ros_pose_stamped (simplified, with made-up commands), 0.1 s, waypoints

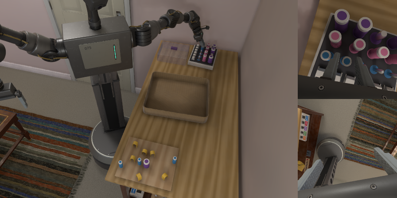R 431 -424 472, 0 0 -100, 0 -100 0, 110. L -215 879 107, 26 43 -87, 85 -53 0, 33. Base. Camera 1153 -27 1194, -63 19 -75, 29 96 1
right_pose: {position: {x: 0.4308, y: -0.4244, z: 0.4717}, orientation: {x: 1.000, y: 0.001, z: 0.000, w: 0.002}}
right_gripper: {position: 0.1100}
left_pose: {position: {x: -0.2154, y: 0.8791, z: 0.1070}, orientation: {x: -0.845, y: -0.467, z: -0.226, w: 0.127}}
left_gripper: {position: 0.0327}
base: {forward: 0.0000, left: 0.0000, turn_left: 0.000}

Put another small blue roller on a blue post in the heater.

right_pose: {position: {x: 0.4306, y: -0.4243, z: 0.4717}, orientation: {x: 1.000, y: 0.001, z: 0.000, w: 0.001}}
left_pose: {position: {x: -0.2091, y: 0.8762, z: 0.1295}, orientation: {x: -0.846, y: -0.464, z: -0.230, w: 0.124}}
base: {forward: -0.0002, left: -0.0003, turn_left: 0.000}
